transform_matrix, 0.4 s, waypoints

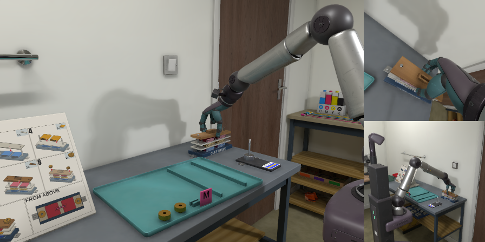R 650 -57 75, 0 0 -100, 100 0 0, 48, tips 15 15 124, 24 78 125, 6 78 126, -10 43 56, -22 41 51. Base. Camera -50 785 355, 70 -68 -21, -70 -72 0
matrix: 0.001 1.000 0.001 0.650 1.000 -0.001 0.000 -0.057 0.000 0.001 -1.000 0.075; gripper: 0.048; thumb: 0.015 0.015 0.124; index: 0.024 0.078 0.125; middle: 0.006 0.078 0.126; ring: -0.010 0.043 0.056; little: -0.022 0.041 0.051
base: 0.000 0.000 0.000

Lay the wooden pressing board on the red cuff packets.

matrix: 0.001 1.000 0.002 0.650 0.999 -0.001 -0.043 -0.057 -0.043 0.002 -0.999 0.072; gripper: 0.033; thumb: 0.017 0.038 0.120; index: 0.023 0.067 0.123; middle: 0.006 0.067 0.123; little: -0.022 0.042 0.051
